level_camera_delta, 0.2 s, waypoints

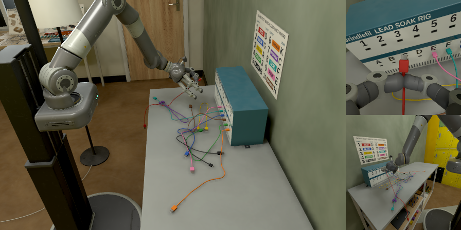R 101 698 1375, 84 53 4, -12 27 -96, 0, tips 0 -10 159, 30 95 176, 0 8 161, -30 95 176. Base. Camera 893, -3 55 83, 100 5 0

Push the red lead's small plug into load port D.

R500525481482502508500t500515490i500500500m500475482r500499500 B500500500
